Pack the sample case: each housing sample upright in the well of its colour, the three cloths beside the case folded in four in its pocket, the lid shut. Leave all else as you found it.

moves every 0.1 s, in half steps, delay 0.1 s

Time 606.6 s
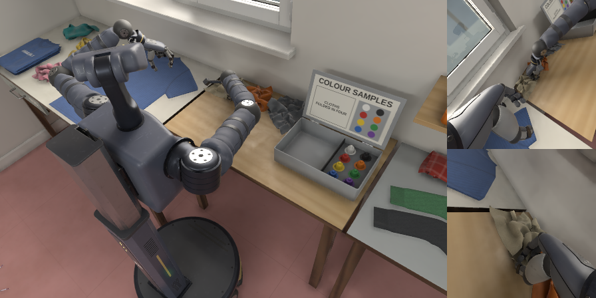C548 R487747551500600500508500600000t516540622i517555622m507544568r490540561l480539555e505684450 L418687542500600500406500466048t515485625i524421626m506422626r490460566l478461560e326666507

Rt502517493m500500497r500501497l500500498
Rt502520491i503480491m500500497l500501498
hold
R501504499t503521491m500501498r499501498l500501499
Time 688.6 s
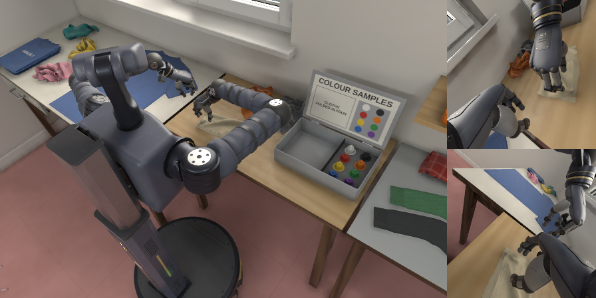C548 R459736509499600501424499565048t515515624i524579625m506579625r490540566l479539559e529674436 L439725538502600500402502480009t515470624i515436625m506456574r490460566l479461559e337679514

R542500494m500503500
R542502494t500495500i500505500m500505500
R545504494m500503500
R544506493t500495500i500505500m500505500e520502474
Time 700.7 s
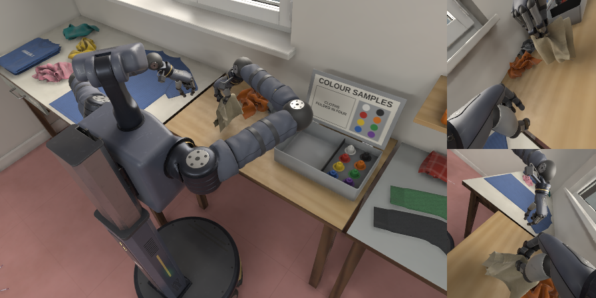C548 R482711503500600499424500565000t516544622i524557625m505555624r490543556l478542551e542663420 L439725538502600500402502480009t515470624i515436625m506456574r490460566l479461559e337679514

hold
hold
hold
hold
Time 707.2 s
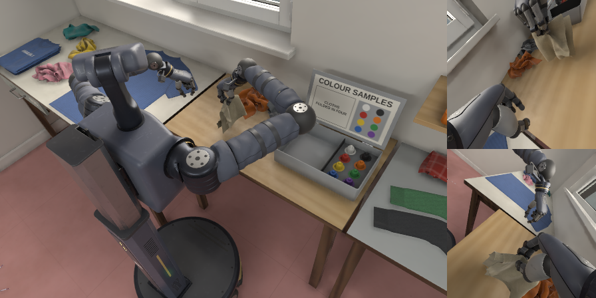C548 R487712500500600500424500565000t516544622i524557625m505555624r490543556l478542551e544664417 L439725538502600500402502480009t515470624i515436625m506456574r490460566l479461559e337679514

R531502483
R531502483
R532504481
R532504484
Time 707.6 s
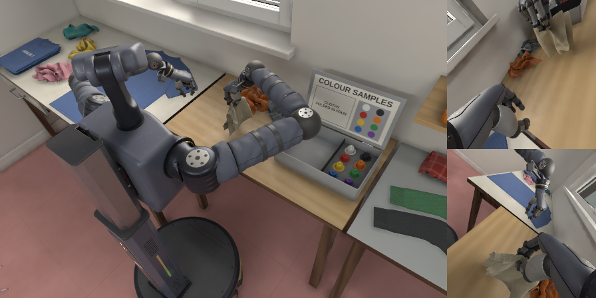C548 R494712497500600500424500565000t516544622i524557625m505555624r490543556l478542551e546664411 L439725538502600500402502480009t515470624i515436625m506456574r490460566l479461559e337679514

R531504483
R531504483
R531504483
R532504484
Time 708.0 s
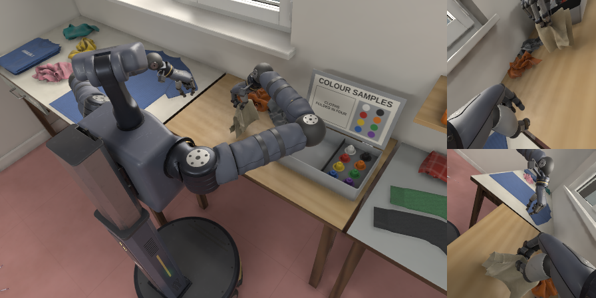C548 R500713493500600500424500565000t516544622i524557625m505555624r490543556l478542551e549665406 L439725538502600500402502480009t515470624i515436625m506456574r490460566l479461559e337679514

R532504484
R534506483e508498474
R532506484
R532504484
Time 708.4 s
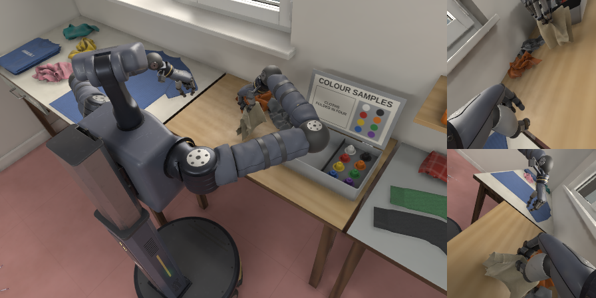C548 R507714489500600500424500565000t516544622i524557625m505555624r490543556l478542551e550666401 L439725538502600500402502480009t515470624i515436625m506456574r490460566l479461559e337679514

R532504484
R532506484
R531506483
R531506483
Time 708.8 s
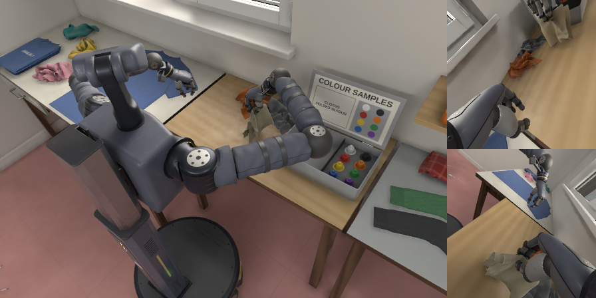C548 R514715486500600500424500565000t516544622i524557625m505555624r490543556l478542551e551667396 L439725538502600500402502480009t515470624i515436625m506456574r490460566l479461559e337679515

R532506484
R532506484
R531506483
R530506481
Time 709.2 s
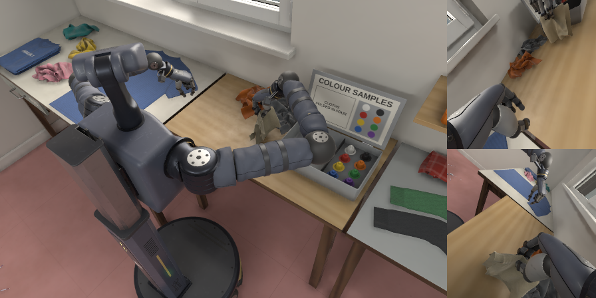C548 R522717482500600500424500565000t516544622i524557625m505555624r490543556l478542551e552669391 L439725538502600500402502480009t515470624i515436625m506456574r490460566l479461559e337679514

R530506481e503496480
R528506480
R530508479501500501500
R530510479503500503500
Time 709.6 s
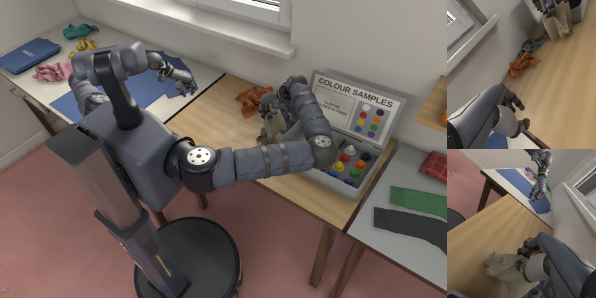C548 R527718479500600500424500565000t516544622i524557625m505555624r490543556l478542551e553669387 L439725538502600501402502480009t515470624i515436625m506456574r490460566l479461559e337678514

R530508479503500503500
R528508477
R528508477501500501500
R527508479503500503500
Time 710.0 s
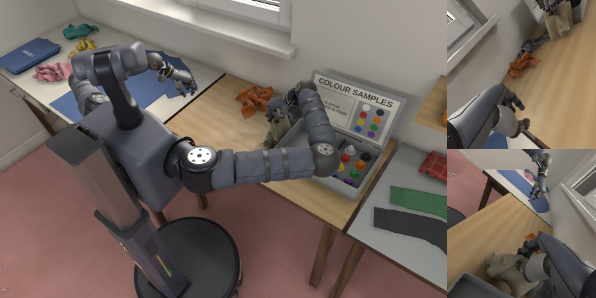C548 R534720474498600501424497565000t516544622i524557625m505555624r490543556l478542551e553671382 L439725538502600500402502480009t515470624i515436625m506456574r490460566l479461559e337678514

R528506477503500503500
R528506477
R528504477501500501500
R527504476503500503500
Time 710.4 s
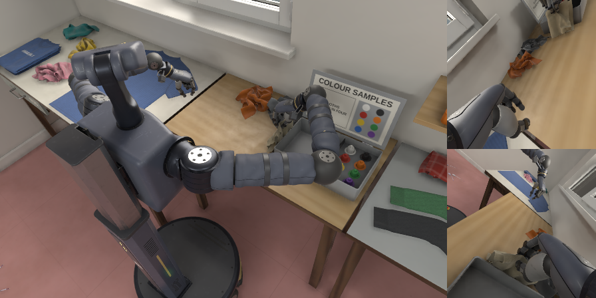C548 R540722469496600503424495565000t516544622i524557625m505555624r490543556l478542551e553672377 L439725538502600500402502480009t515470624i515436625m506456574r490460566l479461559e337678514

R527504476503500503500
R527504476501500504500
R528504477
R529506476501500501500e500498483
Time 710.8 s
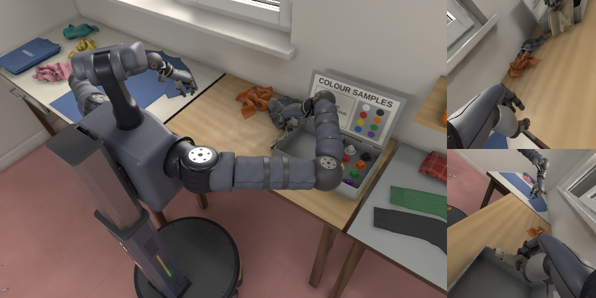C548 R545722464494600505424492565000t516544622i524557625m505555624r490543556l478542551e553673372 L439725538502600500402502480009t515470624i515436625m506456574r490460566l479461559e337678514

R528510474503500503500e500498483
R527512476503500503500
R525514477503500503500
R521520481503500503500
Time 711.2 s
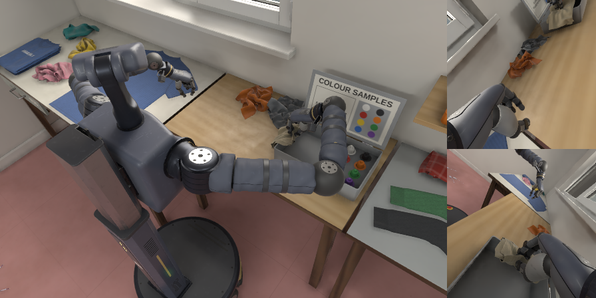C548 R551724459492599507424490564000t516544622i524557625m505555624r490543556l478542551e553673369 L439725538502600500402502480009t515470624i515436625m506456574r490460566l479461559e337679514

R520524486504500504500
R515530487503500506500
R514532489503500506500
R513534487504500504500
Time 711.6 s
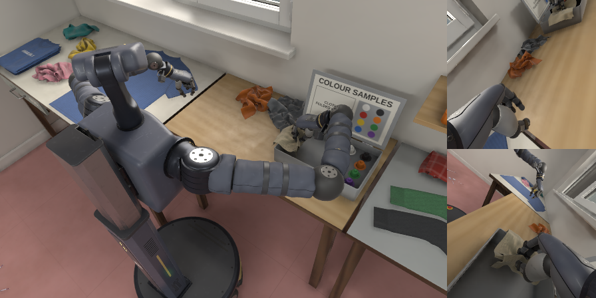C548 R555729456489599509425485564000t516544622i524557625m505555624r490543556l478542551e552676367 L439725538502600500402502480009t515470624i515436625m506456574r490460566l479461559e337679514

R511532489504500504500
R513528490503502503500
R510526493503500503500
R506518494503500503500
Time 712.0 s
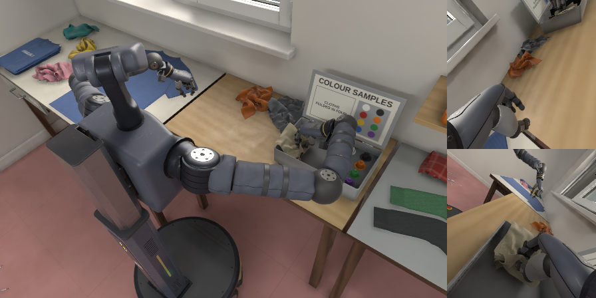C548 R558737454486598512426481564000t516544621i524557625m505555624r490543556l478542551e552679366 L439725538502600500402502480009t515470624i515436625m506456574r490460566l479461559e337679514

R503512497
hold
hold
hold
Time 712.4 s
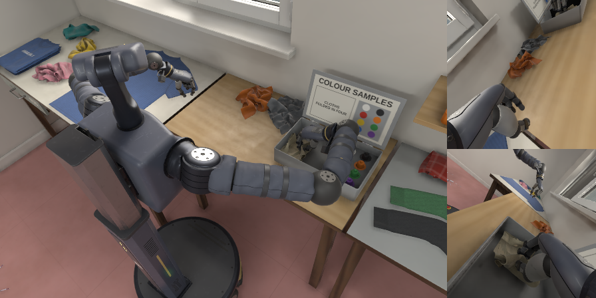C548 R559739453484598513426480564000t516544621i524557625m505555624r490543556l478542551e551680366 L439725538502600500402502480009t515470624i515436625m506456574r490460566l479461559e337679514

hold
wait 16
R501496499
R501492499
R503490497
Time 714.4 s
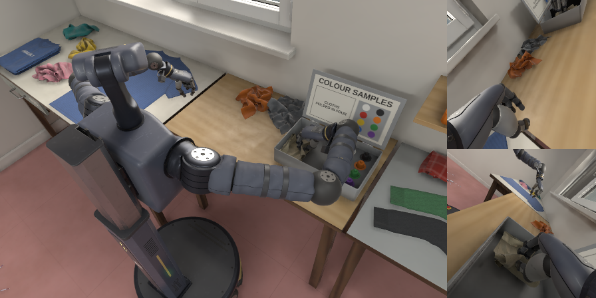C548 R559738453484598513426480564000t516544621i524557625m505555624r490543556l478542551e551680366 L439725538502600500402502480009t515470624i515436625m506456574r490460566l479461559e337679514

R504488496
R506488494
R506488494
R506490494
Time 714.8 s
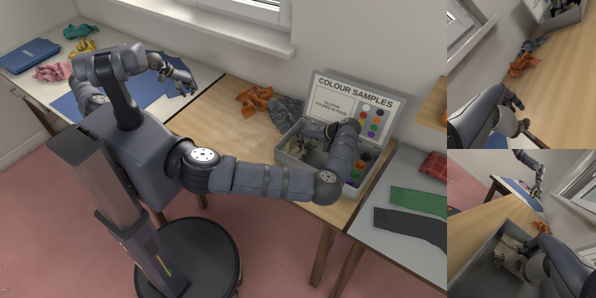C548 R560736452484598513426480564000t516544621i524557625m505555624r490543556l478542551e551679366 L439725538502600500402502480009t515470624i515436625m506456574r490460566l479461559e337679514

R508490494
R508492494
R507492493
R508494491e501492499
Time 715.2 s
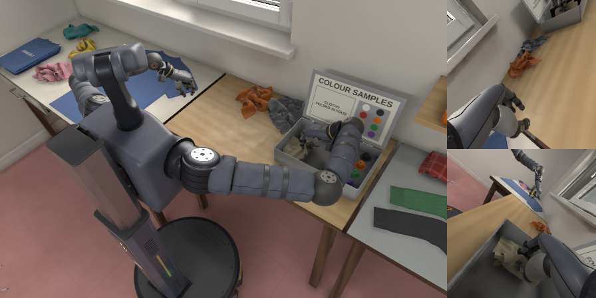C548 R561734451485598513426480564000t516544621i524557625m505555624r490543556l478542551e552678365 L439725538502600500402502480009t515470624i515436625m506456574r490460566l479461559e337679514

R508494491e503488500
R507496493e501494499
R506498494
hold
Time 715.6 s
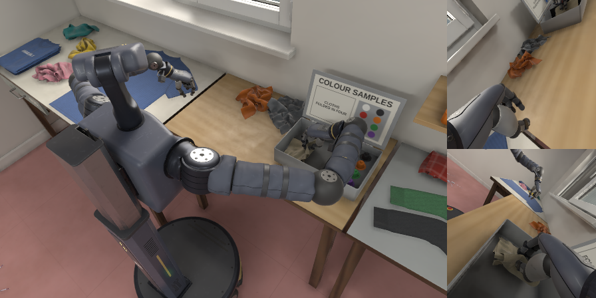C548 R563733449484598513426480564000t516544621i524557625m505555624r490543556l478542551e552677364 L439725538502600500402502480009t515470624i515436625m506456574r490460566l479461559e337679515

hold
R501500499
hold
hold
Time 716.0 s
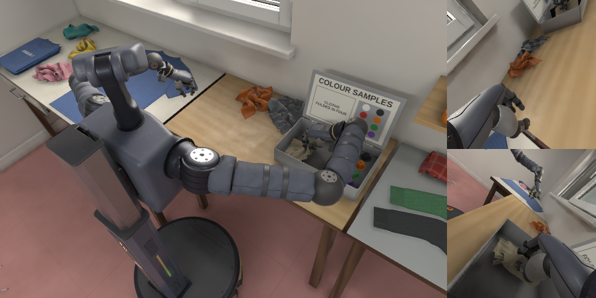C548 R563733449485598513426480564000t516544621i524557625m505555624r490543556l478542551e552677364 L439725538502600500402502480009t515470624i515436625m506456574r490460566l479461559e337679515

hold
Rt502519491
R503500497
R506500494
R510500493499500499500
R511500491
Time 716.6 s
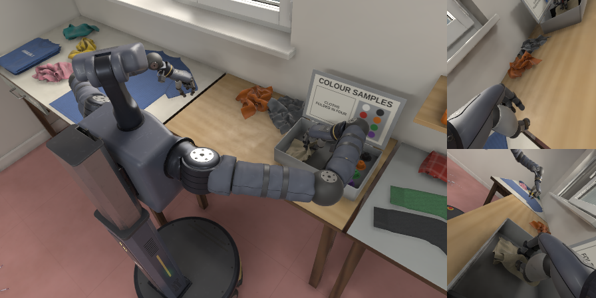C548 R564733448485598513426480564000t516544622i524557625m505555624r490543556l478542551e552677364 L439725538502600500402502480009t515470624i515436625m506456574r490460566l479461559e337679514

R513500490497500497500
R513500487
R513502487497500497500
R514502489
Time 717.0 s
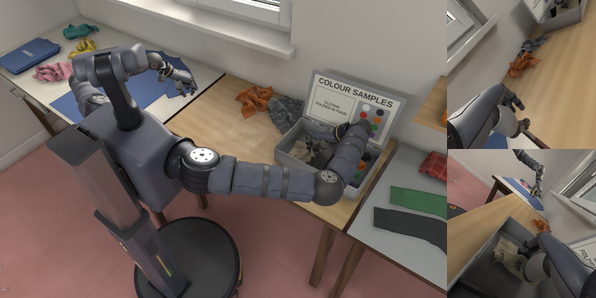C548 R567734446486598511425483564000t516544622i524557625m505555624r490543556l478542551e552677364 L439725538502600500402502480009t515470624i515436625m506456574r490460566l479461559e337679514

R515502487497500497500
R515502487499500496500
R514502489499500496500
R508504491497500497500
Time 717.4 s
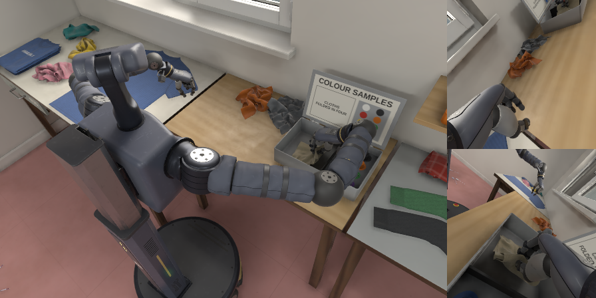C548 R570734443489599510425485564000t516544622i524557625m505555624r490543556l478542551e552677364 L439725538502600500402502480009t515470624i515436625m506456574r490460566l479461559e337679514

R504508496497500497500
R499512501497500497500
R496516504496500496500
R493518504
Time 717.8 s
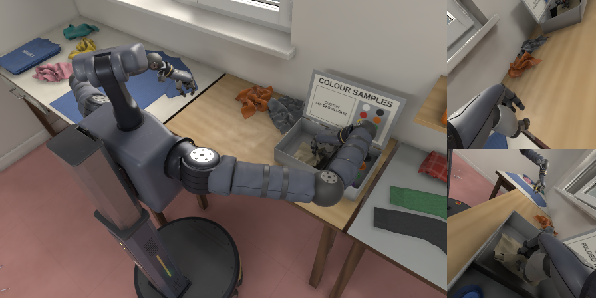C548 R571736443491599508425488565000t516544622i524557625m505555624r490543556l478542551e552677364 L439725538502600500402502480009t515470624i515436625m506456574r490460566l479461559e337679514

R493516504
R492514506
R490512510501500501500
R490512510504500504500
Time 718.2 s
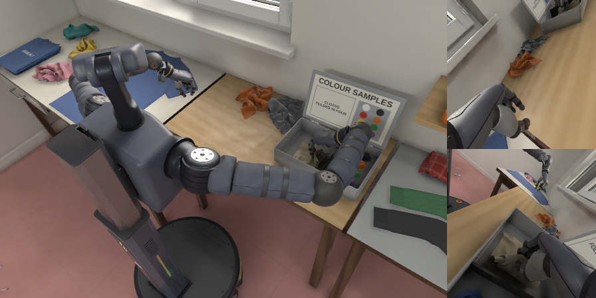C548 R569740444491599507425489565000t516544622i524557625m505555624r490543556l478542551e552678365 L439725538502600500402502480009t515470624i515436625m506456574r490460566l479461559e337679515

R490510510506500506500
R490508507507500507500
R492506506507500507500
R494504503506500506500
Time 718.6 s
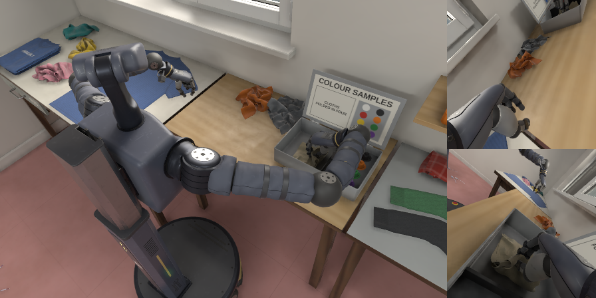C548 R567742446487598512425482564000t516544622i524557625m505555624r490543556l478542551e551680365 L439725538502600500402502480009t515470624i515436625m506456574r490460566l479461559e337679515

R494502503503500506500
hold
hold
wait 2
R500496500
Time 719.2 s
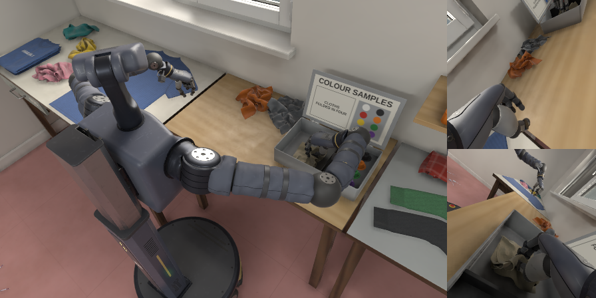C548 R566742446484598513426480564000t516544622i524557625m505555624r490543556l478542551e551681366 L439725538502600500402502480009t515470624i515436625m506456574r490460566l479461559e337679515

R499492501
R497482503500500497500
R494474506499500496500
R492468506496500496500e504478499
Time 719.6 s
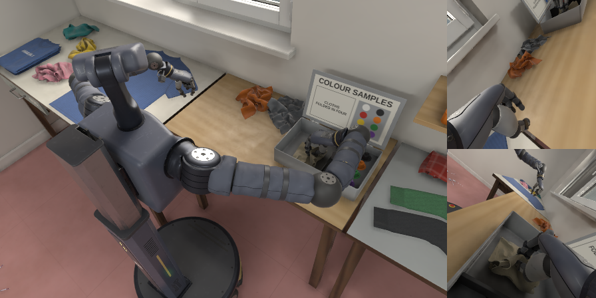C548 R566738447486598513425481564000t516544622i524557625m505555624r490543556l478542551e551680365 L439725538502600500402502480009t515470624i515436625m506456574r490460566l479461559e337679515

R490464507
R490462510497500497500
R489462509497500497500
R489460509496500496500
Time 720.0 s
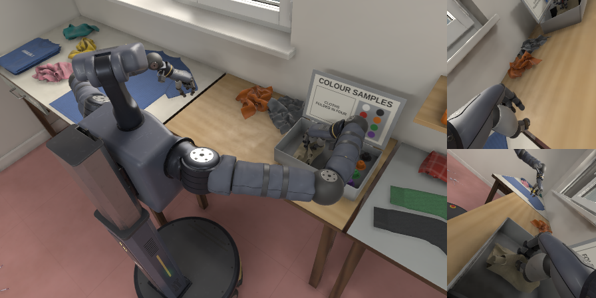C548 R564732449488599510425484564000t516544622i524557625m505555624r490543556l478542551e552676364 L439725538502600500402502480009t515470624i515436625m506456574r490460566l479461559e337679514

R487462510
R486462511497500497500
R486466511497500497500
R486466511499500496500
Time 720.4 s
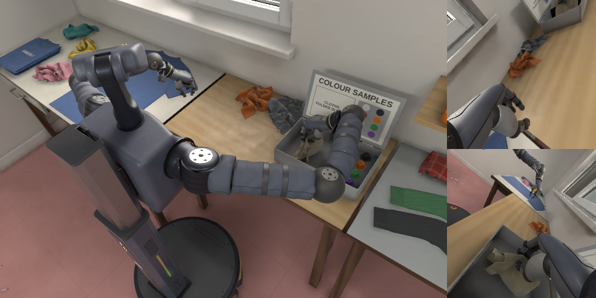C548 R561724451490599508425488564000t516544622i524557625m505555624r490543556l478542551e552674364 L439725538502600500402502480009t515470624i515436625m506456574r490460566l479461559e337679515

R485470513497500497500
R482470516497500497500
R479470519497500497500
R478470520497500497500
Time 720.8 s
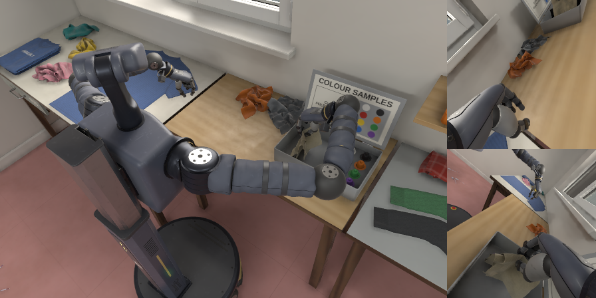C548 R557716454493600506424491565000t516544622i524557625m505555624r490543556l478542551e553671366 L439725538502600500402502480009t515470624i515436625m506456574r490460566l479461559e337679515

R476470521497500497500
R473474521499500496500e503484514
R473476521499500496500
R472480523497500497500
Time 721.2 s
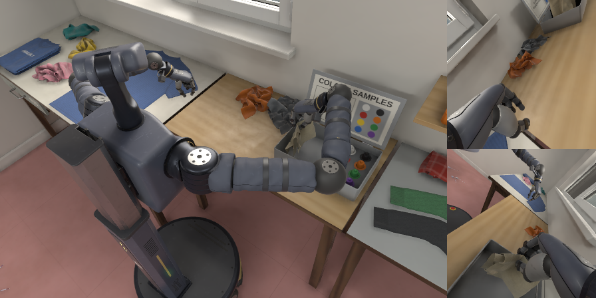C548 R553711458495600504424494565000t516544622i524557625m505555624r490543556l478542551e553669368 L439725538502600500402502480009t515470624i515436625m506456574r490460566l479461559e337679514

R473484524497500497500
R473490524
R472496523499500499500
R469498526499500499500
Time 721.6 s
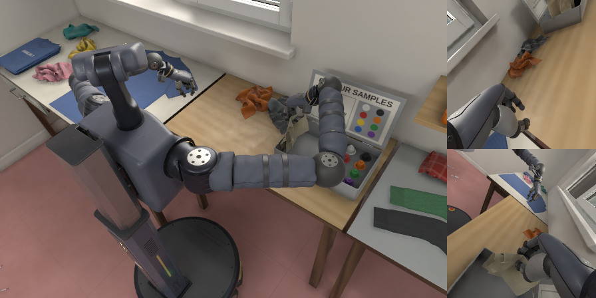C548 R547709463497600502424496565000t516544622i524557625m505555624r490543556l478542551e553667372 L439725538502600500402502480009t515470624i515436625m506456574r490460566l479461559e337679514

R468500527499500499500
R468500527499500499500
R468500527499500499500e502490524
R468500527499500499500
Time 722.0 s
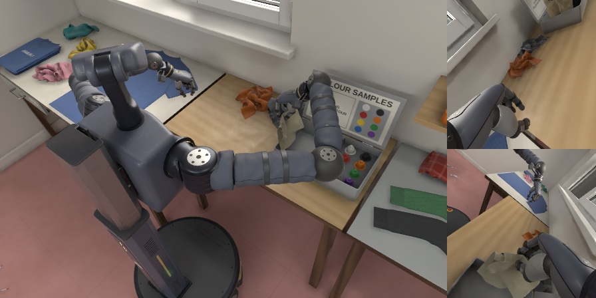C548 R540708469498600501424498565000t516544622i524557625m505555624r490543556l478542551e553667377 L439725538502600500402502480009t515470624i515436625m506456574r490460566l479461559e337679514

R469498526500500497500
R472500523500500497500
R475502523
R478510520
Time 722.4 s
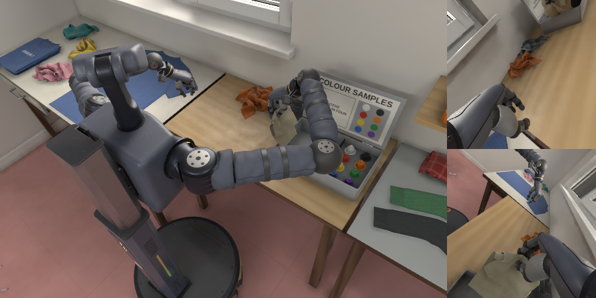C548 R534709474500600500424500565000t516544622i524557625m505555624r490543556l478542551e553666382 L439725538502600500402502480009t515470624i515436625m506456574r490460566l479461559e337679515

R480522517503500503500
R485532513503500506500
R490536507504500507500
R503534497507500507500
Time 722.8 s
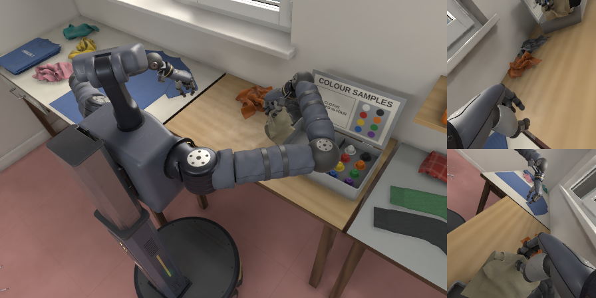C548 R530715478497600502424496565000t516544622i524557625m505555624r490543556l478542551e553669385 L439725538502600500402502480009t515470624i515436625m506456574r490460566l479461559e337679515

R515532484509500508500
R524528479509500508500
R528522474509500508500
R529518476507500510500
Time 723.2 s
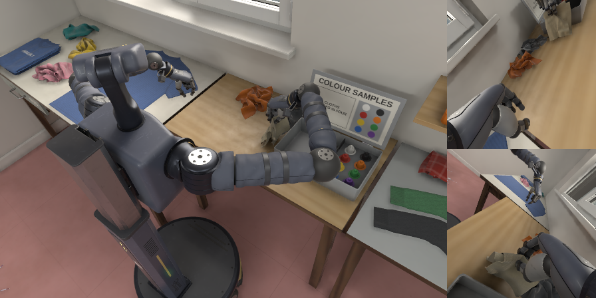C548 R533720475492599507424489564000t516544622i524557625m505555624r490543556l478542551e553673381 L439725538502600500402502480009t515470624i515436625m506456574r490460566l479461559e337679515

R529512476507500510500e498510473
R531510474507500510500e498504473
R529508473507500510500
R531510471507500510500
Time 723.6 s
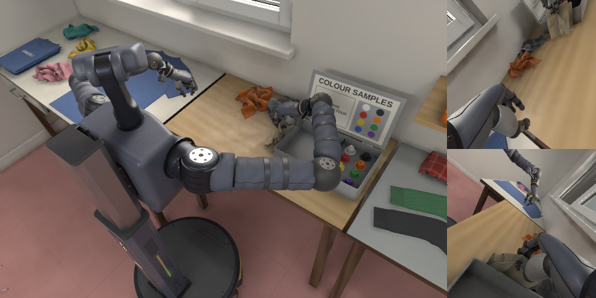C548 R539723470484598513426480564000t516544622i524557625m505555624r490543556l478542551e553676374 L439725538502600500402502480009t515470624i515436625m506456574r490460566l479461559e337679514

R531510474509500508500
R531512474510500510500
R527514476510500513500
R524516479509500511500
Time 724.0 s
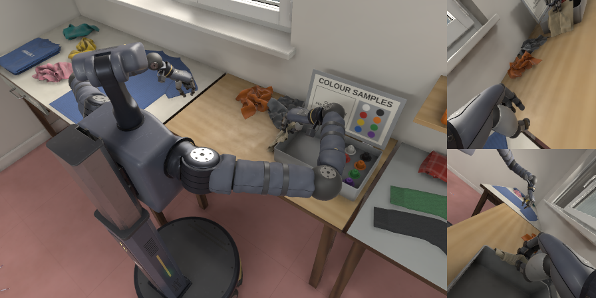C548 R546725464476595520428469562000t516544622i524557625m505555624r490543556l478542551e552679368 L439725538502600500402502480009t515470624i515436625m506456574r490460566l479461559e337679514

R521518481507500510500
R515514487507500507500
R508510491504500504500
hold
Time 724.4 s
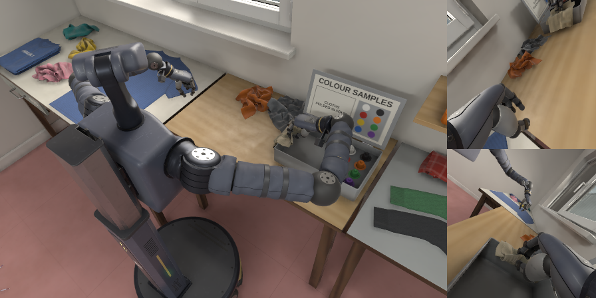C548 R549728461471592525430462560000t516544622i524557625m505555624r490543556l478542551e551681367 L439725538502600500402502480009t515470624i515436625m506456574r490460566l479461559e337679514

R500500500
hold
hold
hold
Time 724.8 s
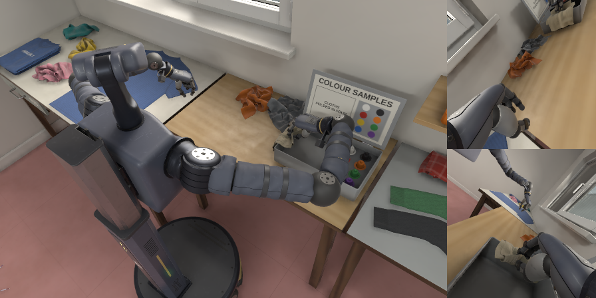C548 R550728461471592525430462560000t516544622i524557625m505555624r490543556l478542551e551682367 L439725538502600500402502480009t515470624i515436625m506456574r490460566l479461559e337679514

hold
hold
hold
hold
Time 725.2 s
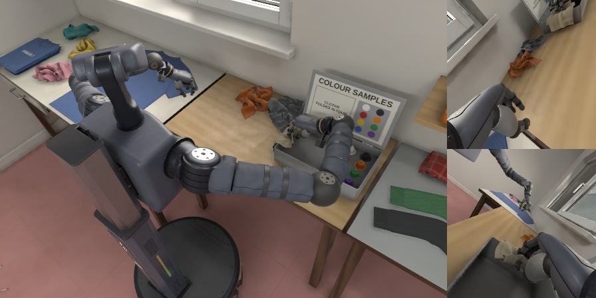C548 R550728461471592525430462560000t516544622i524557625m505555624r490543556l478542551e551682367 L439725538502600500402502480009t515470624i515436625m506456574r490460566l479461559e337679514

hold
hold
hold
hold
